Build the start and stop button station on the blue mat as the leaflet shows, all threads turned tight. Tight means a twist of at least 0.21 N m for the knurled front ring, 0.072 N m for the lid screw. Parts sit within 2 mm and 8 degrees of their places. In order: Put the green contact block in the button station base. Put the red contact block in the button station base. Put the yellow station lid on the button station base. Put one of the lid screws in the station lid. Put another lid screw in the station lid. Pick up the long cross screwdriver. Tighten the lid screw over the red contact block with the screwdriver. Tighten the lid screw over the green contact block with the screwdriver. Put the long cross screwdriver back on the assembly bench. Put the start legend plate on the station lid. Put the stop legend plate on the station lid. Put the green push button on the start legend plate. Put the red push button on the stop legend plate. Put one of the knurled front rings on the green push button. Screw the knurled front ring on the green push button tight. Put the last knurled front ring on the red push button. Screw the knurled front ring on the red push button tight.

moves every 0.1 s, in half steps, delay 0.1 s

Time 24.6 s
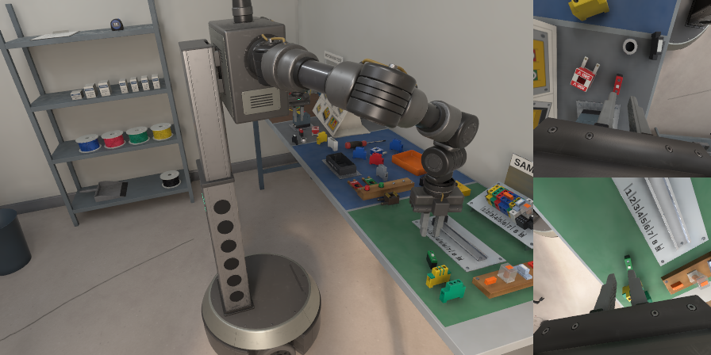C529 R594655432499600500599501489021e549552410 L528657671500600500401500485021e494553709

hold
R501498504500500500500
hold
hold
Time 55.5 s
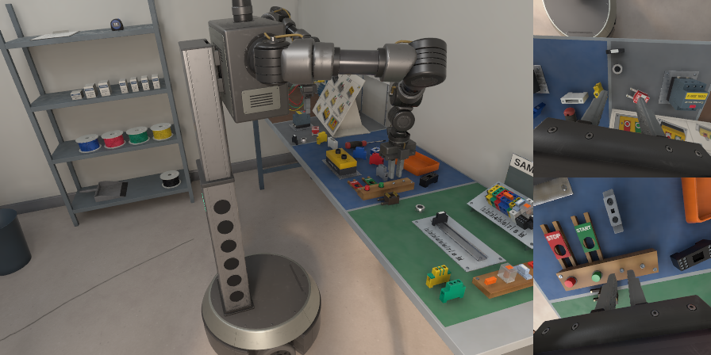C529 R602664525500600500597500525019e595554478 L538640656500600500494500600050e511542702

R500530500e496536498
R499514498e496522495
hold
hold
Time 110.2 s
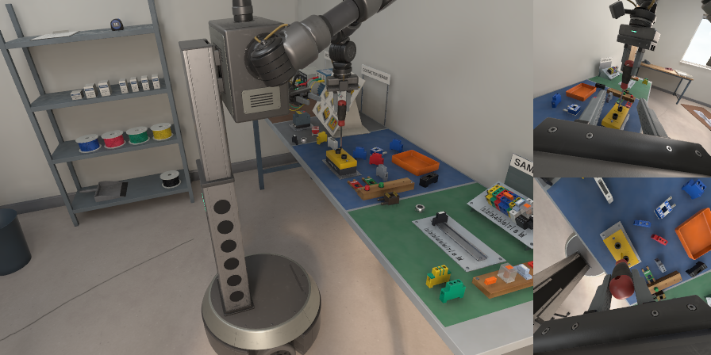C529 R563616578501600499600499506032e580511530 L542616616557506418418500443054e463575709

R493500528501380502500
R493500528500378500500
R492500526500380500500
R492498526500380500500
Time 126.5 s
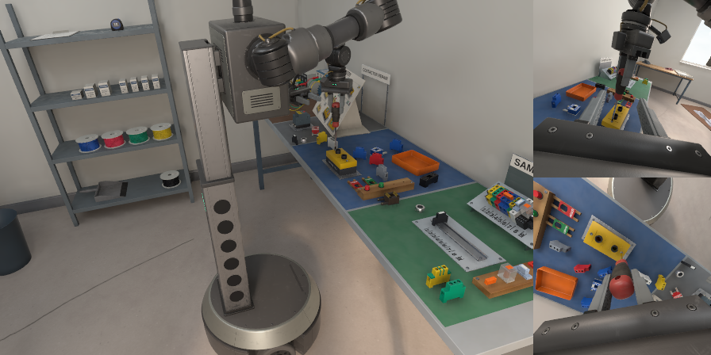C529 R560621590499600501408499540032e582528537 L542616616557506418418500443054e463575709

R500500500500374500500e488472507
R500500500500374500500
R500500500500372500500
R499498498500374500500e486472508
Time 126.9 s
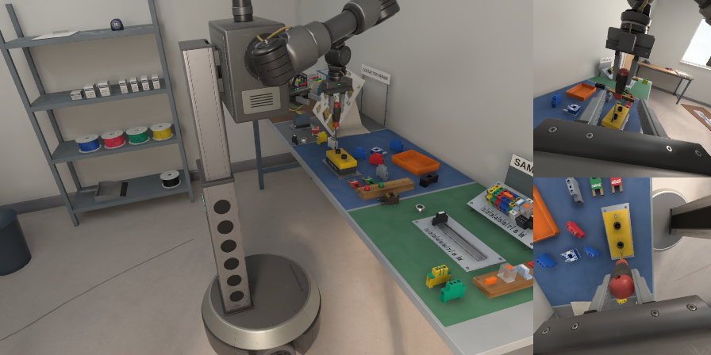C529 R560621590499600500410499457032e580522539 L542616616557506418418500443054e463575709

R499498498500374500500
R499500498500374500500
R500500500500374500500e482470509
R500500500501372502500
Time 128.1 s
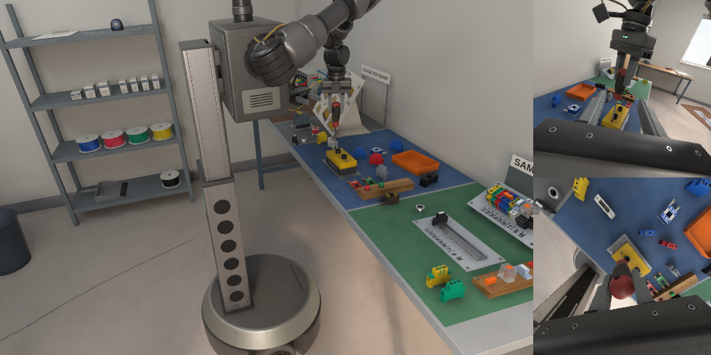C529 R560621589500600500599500489032e574512542 L542616616557506418418500443054e463575709

R500500500500374500500e500500500
R500500500500380500500
R500504500500420500500
R502508499500472500500
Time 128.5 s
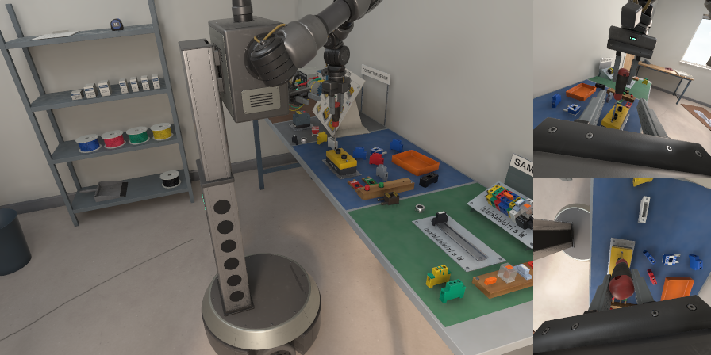C529 R560621590501600500574499567032e574512542 L542616616557506418418500443054e463575709

R499506498500542500500
R499506498500592500500
R500506500500620500500
R502506499498628501500
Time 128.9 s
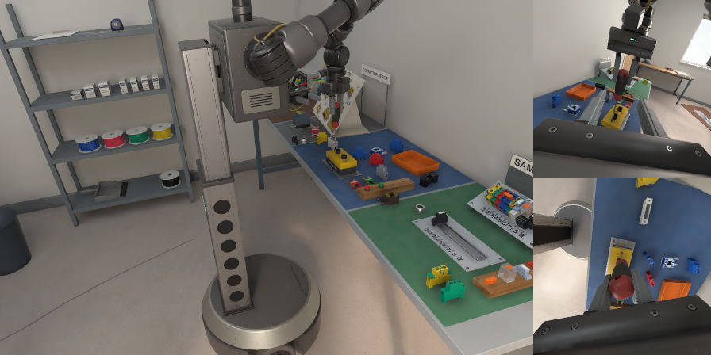C529 R560621590501600500583499556032e575514542 L542616616557506418418500443054e463575709

R502506499500630500500
R500506497500630500500
R500506497500630500500e514528495
R500506497500630500500
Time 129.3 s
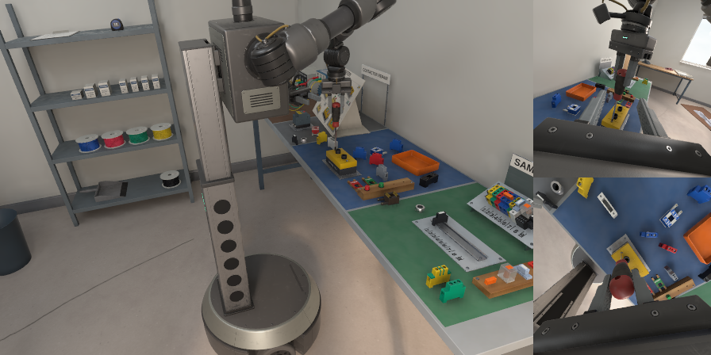C529 R560621590501600500597499475032e578520540 L542616616557506418418500443054e463575709

R499506498498628501500
R500506500498628501500
R500506500498630501500e509520496
R499506498500630500500
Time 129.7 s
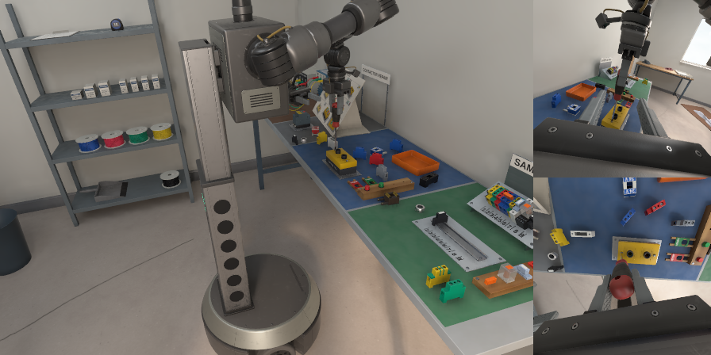C529 R560621590500600499544499410032e581525539 L542616616557506418418500443054e463575709

R499506498500628500500
R499506498500628500500e511528494
R502506499500630503500e503510498
R502506499500630503500e502502496
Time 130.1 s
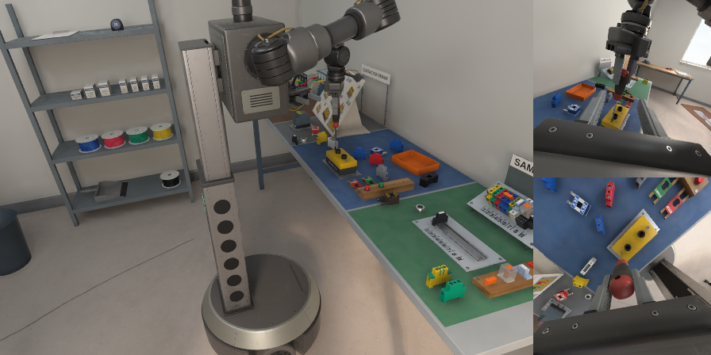C529 R560621590500600500461500408032e582528538 L542616616557506418418500443054e463575709

R500506500500628500500
R499506498500630500500e502506499
R500506500500628500500e503504498
R502506499501630502500
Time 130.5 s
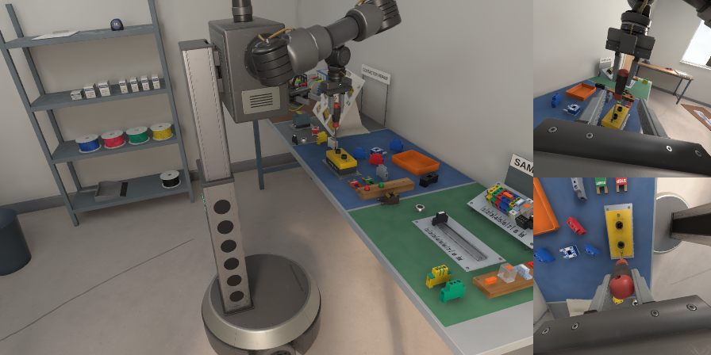C529 R560621589499600500404500470032e583529537 L542616616557506418418500443054e463575709

R500506500500628500500e506520498
R500506500500622500500e502502499
R500506500500582500500
R500506500500536500500
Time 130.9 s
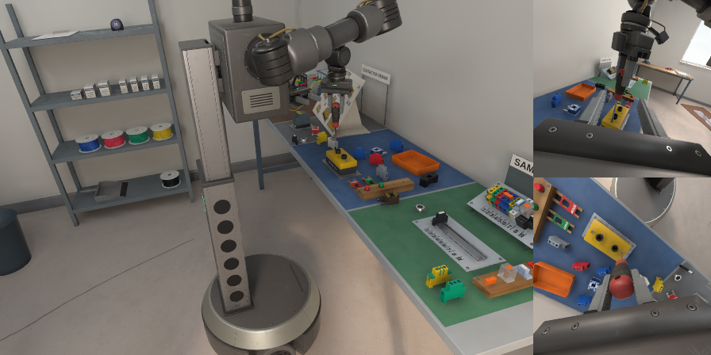C529 R560621589499600501415499552032e583530537 L542616616557506418418500443054e463575709

hold
hold
R502500499
R502496499500494500500
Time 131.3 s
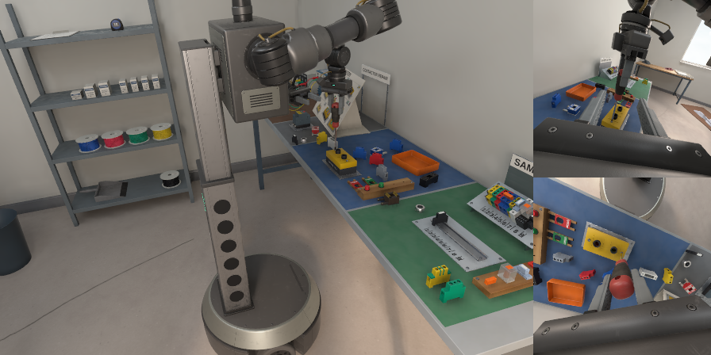C529 R560621590500600501424499565032e583530537 L542616616557506418418500443054e463575709

R500496500500454500500e496482501
R500496500500408500500
R499498498500382500500
R499500498500376500500e489474506
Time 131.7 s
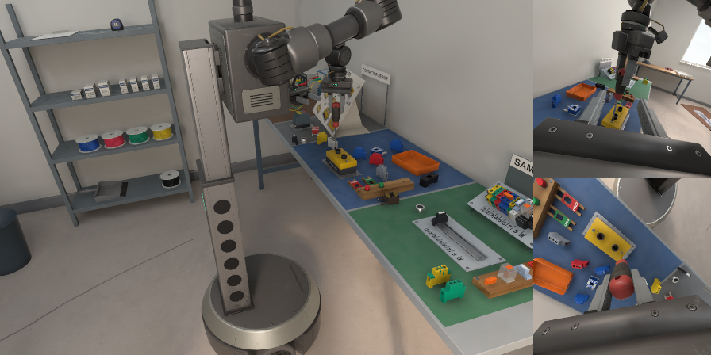C529 R560621590499600501404499529032e582527537 L542616616557506418418500443054e463575709

R500500500500374500500
R500500500500372500500
R500498500500372500500e484472509
R499498498502374499500
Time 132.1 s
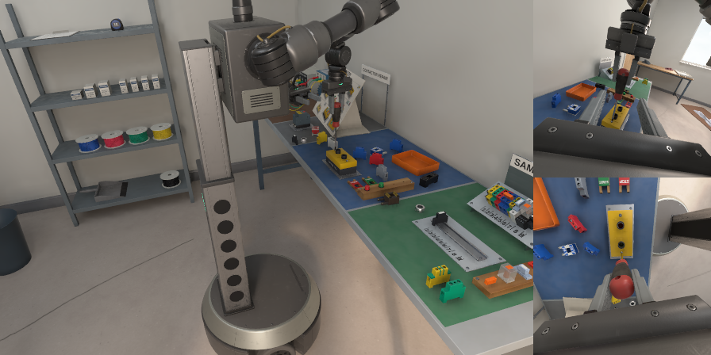C529 R560621590499600500415499447032e580522539 L542616616557506418418500443054e463575709

R499498498502374499500
R499500498500374500500e481472511
R500500500500374500500
R500500500500372500500
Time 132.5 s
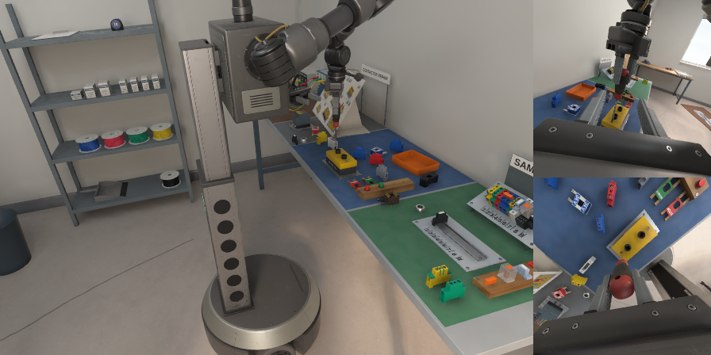C529 R560621589499600499485499401032e577517540 L542616616557506418418500443054e463575709

R500500500500372500500
R502498499500374500500e492486503
R500498497500374500500
R499500498500374500500e502500499
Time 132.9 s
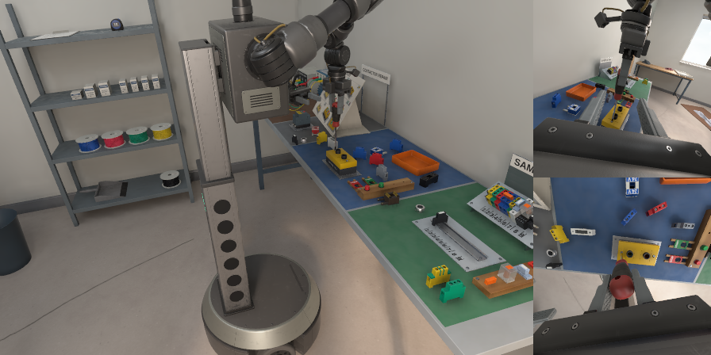C529 R560621589500600499566499425032e574513542 L542616616557506418418500443054e463575709

R500500500500374500500
R500500500500374500500e505506496
R502500499500374500500
R500500500500374500500e505502496
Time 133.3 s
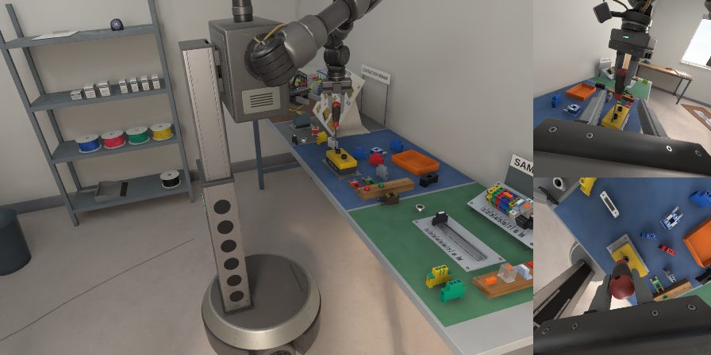C529 R560621589501600499600499501032e574513542 L542616616557506418418500443054e463575709

R502498499500374500500e502500499
R500500500500380500500
R500504500500420500500
R500508500500474500500e509516498
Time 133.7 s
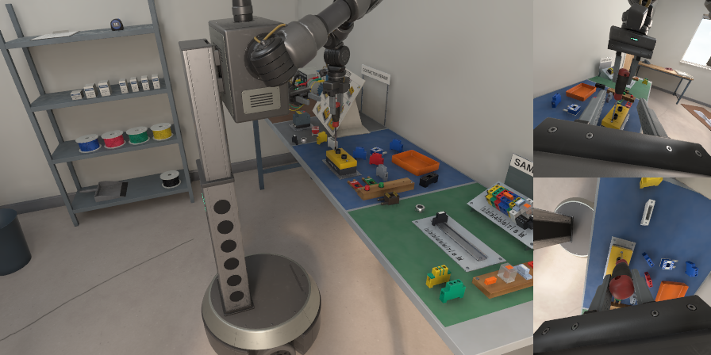C529 R560621590501600500568499574032e574513542 L542616616557506418418500443054e463575709

R500508500500540500500e521534492
R502506499500592500500
R502506499500622500500
R500506497500628500500
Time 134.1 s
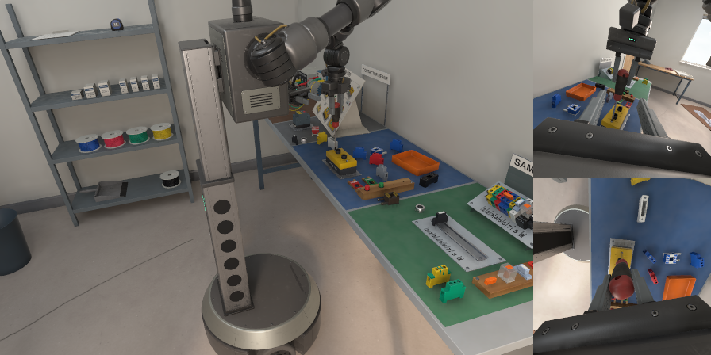C529 R560621590501600500588499548032e576516541 L542616616557506418418500443054e463575709

R500506497500630500500
R500506497500630500500
R502506499498630501500e512528496
R500506500498630501500
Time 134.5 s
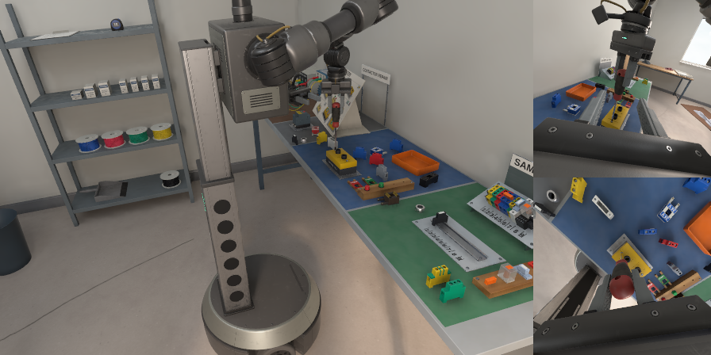C529 R560621589500600500594499465032e580522539 L542616616557506418418500443054e463575709

R499506498500630500500e508518497
R499506498500628500500
R499506498500628500500
R500506500498630501500e511526494
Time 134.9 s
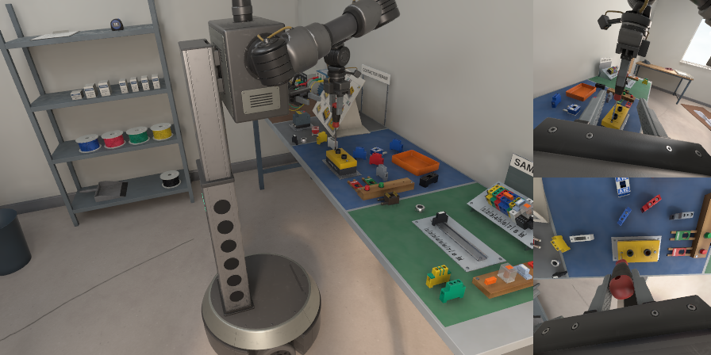C529 R560621589500600500534500406032e581526538 L542616616557506418418500443054e463575709

R502506499498628501500e505508496
R502506499498630501500e502504499
R499506498500630500500
R499506498500630500500e502504499
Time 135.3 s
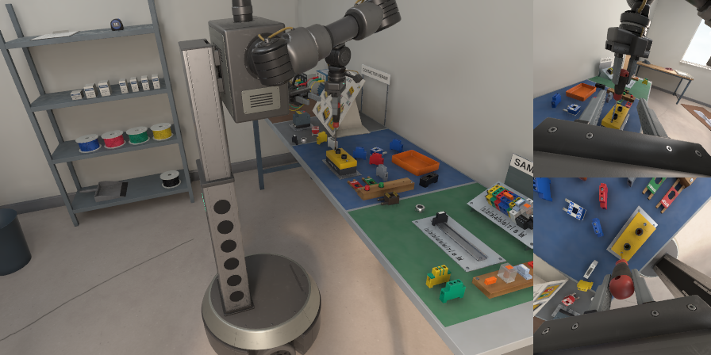C529 R560621590499600500451499413032e582528538 L542616616557506418418500443054e463575709

R500506500500630500500
R500506500498628501500e505508496
R500506500498630501500e500502500
R500506500500628500500e500500500
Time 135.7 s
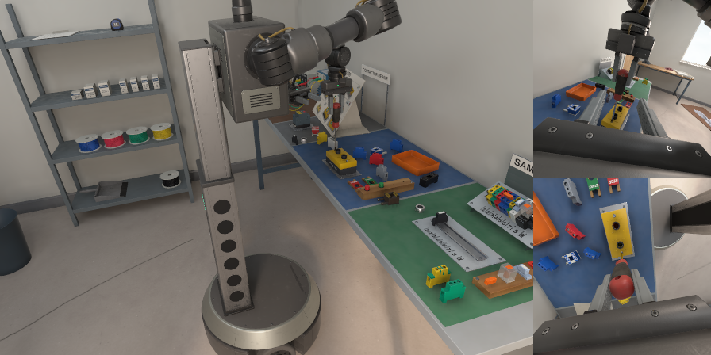C529 R560621590499600500402499481032e583530537 L542616616557506418418500443054e463575709

R499506498500628500500
R500506500500620500500
R502506499501582502500
hold
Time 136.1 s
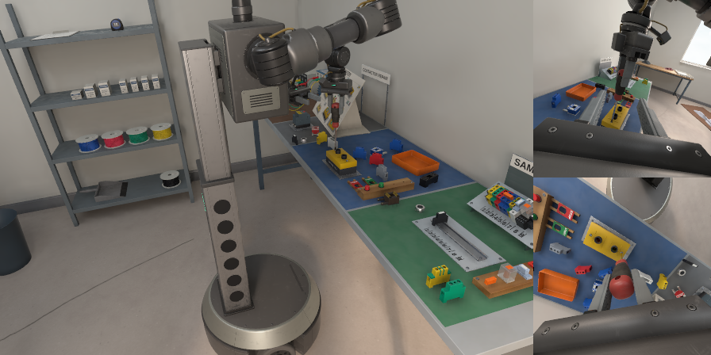C529 R560621590500600501419499559032e583531537 L542616616557506418418500443054e463575709

R502506499500510500500
R500506500
hold
hold
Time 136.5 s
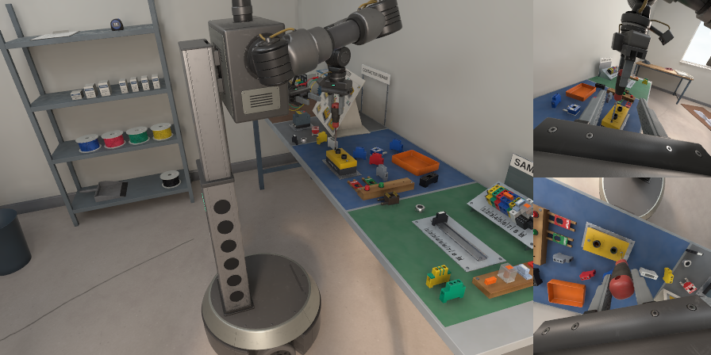C529 R560621590500600501424499565032e584532537 L542616616557506418418500443054e463575709

R500500500
R500498500500494500500
R500496500500456500500e496482501
R500496500500414500500
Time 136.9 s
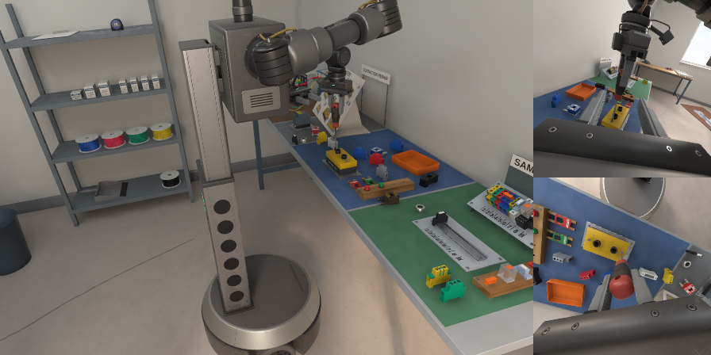C529 R560621590499600501422499563032e584532537 L542616616557506418418500443054e463575709

R499496498500388500500
R499498498500384500500e492476503
R500500500500384500500
R500500500500384500500
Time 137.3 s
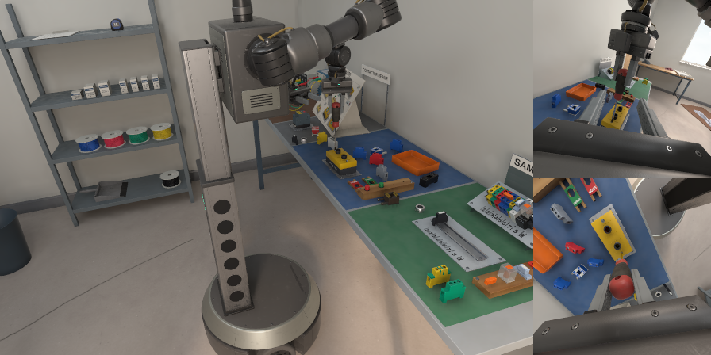C529 R560621589499600500400499493032e582528537 L542616616557506418418500443054e463575709

R500500500500382500500e489472506
R499500498501390502500
R500506497500428500500
R499510498500476500500
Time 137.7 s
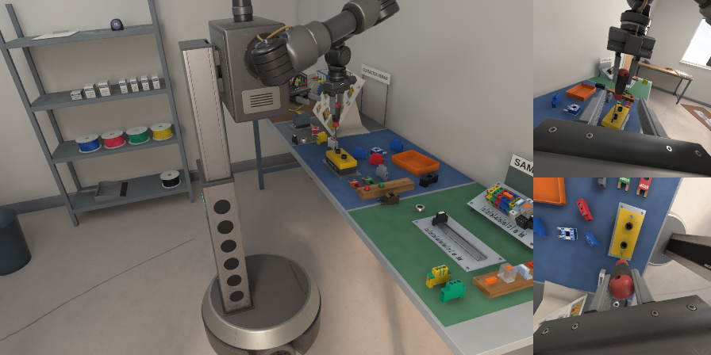C529 R560621590499600500432499427032e580523539 L542616616557506418418500443054e463575709

R499510498500538500500
R500508500500586500500
R502508499501614502500e512530493
R502508499500618503500e511528494
